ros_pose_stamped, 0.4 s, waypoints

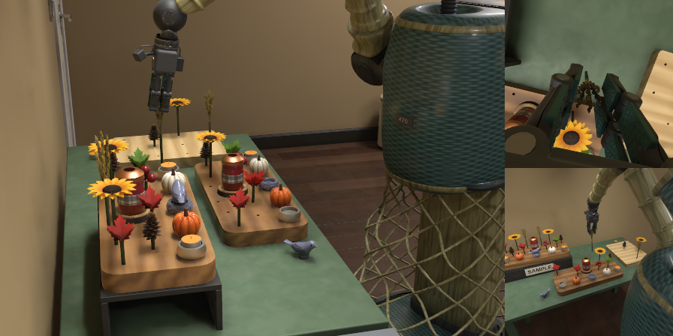R 741 -382 265, 15 -9 -99, -42 -91 2, 27. Camera 1636 1154 746, -58 -73 -35, -79 62 0
pose: {position: {x: 0.7412, y: -0.3817, z: 0.2655}, orientation: {x: 0.973, y: -0.216, z: 0.082, w: 0.027}}
gripper: {position: 0.0266}

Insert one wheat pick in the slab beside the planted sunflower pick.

pose: {position: {x: 0.6937, y: -0.2993, z: 0.2659}, orientation: {x: 0.973, y: -0.215, z: 0.082, w: 0.024}}
gripper: {position: 0.0001}
